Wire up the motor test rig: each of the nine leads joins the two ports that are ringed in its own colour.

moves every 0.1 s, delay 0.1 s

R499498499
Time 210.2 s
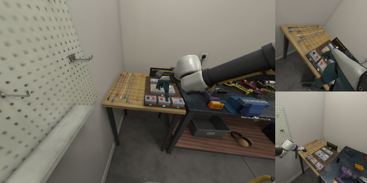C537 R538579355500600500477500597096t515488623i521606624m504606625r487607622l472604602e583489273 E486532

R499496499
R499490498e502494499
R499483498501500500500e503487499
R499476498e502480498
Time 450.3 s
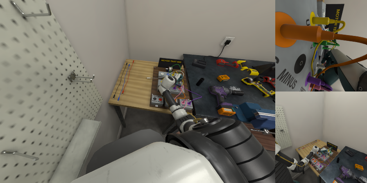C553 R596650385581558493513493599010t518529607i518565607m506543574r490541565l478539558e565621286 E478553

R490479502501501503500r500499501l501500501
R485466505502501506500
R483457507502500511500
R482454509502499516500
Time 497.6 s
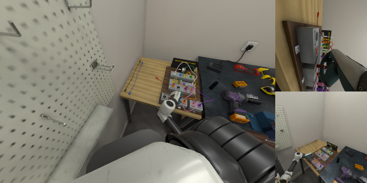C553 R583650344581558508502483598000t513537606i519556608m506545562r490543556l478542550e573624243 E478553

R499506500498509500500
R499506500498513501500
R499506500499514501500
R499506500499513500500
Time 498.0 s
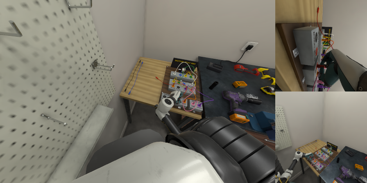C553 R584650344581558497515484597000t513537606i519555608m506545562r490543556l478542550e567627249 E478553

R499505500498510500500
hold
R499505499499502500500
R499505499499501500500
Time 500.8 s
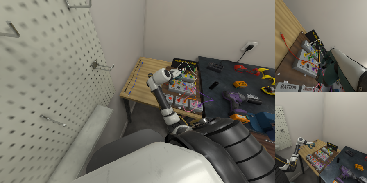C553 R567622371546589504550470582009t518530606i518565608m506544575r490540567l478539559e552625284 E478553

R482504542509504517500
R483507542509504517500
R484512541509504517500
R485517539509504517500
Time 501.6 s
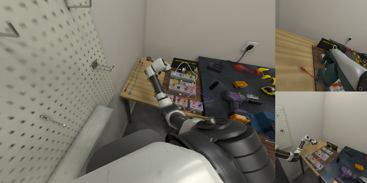C553 R553637405501597523572483567009t518530606i518565608m506544575r490540567l478539559e545617301 E478553

R497545518506506517500
R498542513505506515500
R499536507504505511500
R499527503502503507500
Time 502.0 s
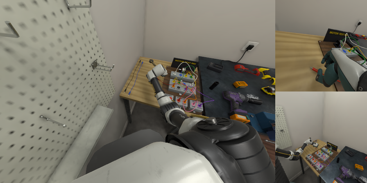C553 R551656413482593530581497559009t518530606i518565608m506544575r490540567l478539559e545615303 E478553

R500515500501501504500
R500506500
hold
hold
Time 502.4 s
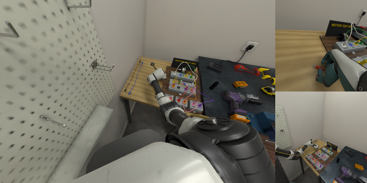C553 R551662414477592532582500557009t518530606i518565608m506544575r490540567l478539559e545615303 E478553

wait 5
R500498498
R500498497
hold
hold
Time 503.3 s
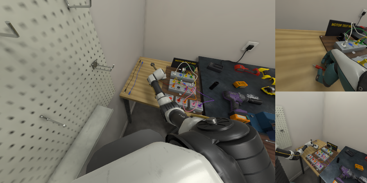C553 R551662414477592532582500557009t518530606i518565608m506544575r490540567l478539559e545616303 E478553

hold
R500503498500502500500
R500507497500503500500
R499508497
R499505498
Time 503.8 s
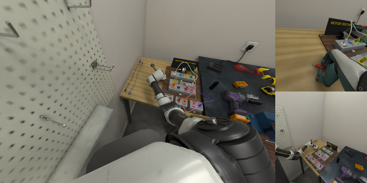C553 R551665413478592532583500555009t518530606i518565608m506544575r490540567l478539559e544616303 E478553

R500502499
hold
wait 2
R500500499t500505500i501495500
hold
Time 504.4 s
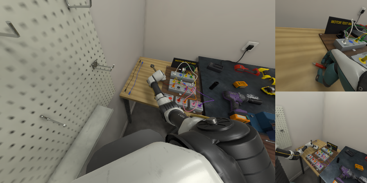C553 R551666414478592532583500555009t518530606i518565608m506544575r490540567l478539559e544615303 E478553

hold
Ri500495500
hold
Rt499497500i500495500
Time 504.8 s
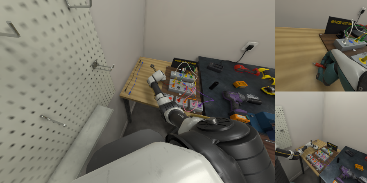C553 R551666414478592533583500555002t518534606i518558608m506544575r490540567l478539559e544615303 E478553

Rt499500499i500499499m500500499
Rt500505497i501496497m500500497r501500497l501500498
Rt501510495i502493495
Rt501510496m500500497r500500497l501500497
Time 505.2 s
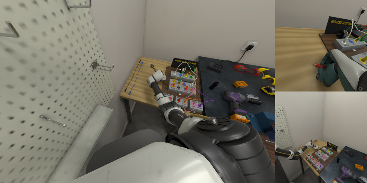C553 R551666414478592532583500555001t518534605i519556607m506544573r490540565l479539558e544615303 E478553

R499497498t501506498i501494498m500500497r500500497
R498486498500498498500t500506498m500500497r500500497l500500498
R496473497500496495500m500500497r500500497l500500498
R494463493500493492500m500500497r500500497l500501498
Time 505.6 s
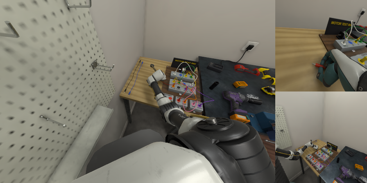C553 R551663413479593532582499557000t518535605i519556607m506544569r490540562l479540555e544616302 E478553

R491460489500491489500t501506497m500500497r500500497l500501498
R490459486500489487500t501508496i501492496m500500497l500501498
R490459484500488486500t501510495i501490495m500500497r500501498l500501498
R492462481500487485500t502512494i502489494
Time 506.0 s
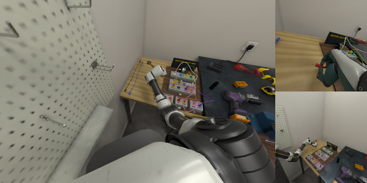C553 R548645408493595530571484569000t518535606i519556607m506544565r490540558l478541552e545619298 E478553

R494464478500487485500t502513493i503488493m500501498r500501498l500501499
R498469475499488485500t502515492i502486492r499501499
R501471473498488485500t502516491i502485490
R504475471498489485500r499501499
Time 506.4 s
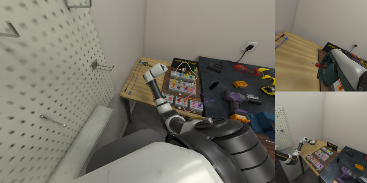C553 R547634399507596529554472579000t518536606i519556608m506545563r490541557l478542551e545622293 E478553

R507479469498489485500r500502499
R510482467497489484500
R512484467497490484500
R512486468497490484500
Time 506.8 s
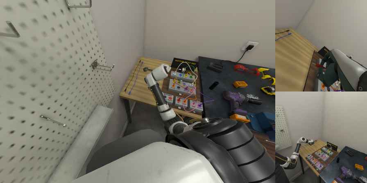C553 R552625385526593528531465588000t518536606i519556608m506545563r490543556l478542551e551626282 E478553

R512488467497490484500
R512490467496490483500t503515492i503487492
R512492468496491483500t502510495i502491495m500501499l500500499
R512494470495491484500t501507497i501493497
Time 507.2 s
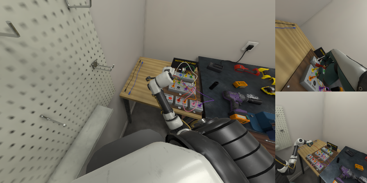C553 R558621372543586528509465593000t518536606i519556608m506545563r490543556l478542551e559628271 E478553

R512496471495491484500
R511500472495491484500i501493496
R510505473494491484500
R510511476494491484500
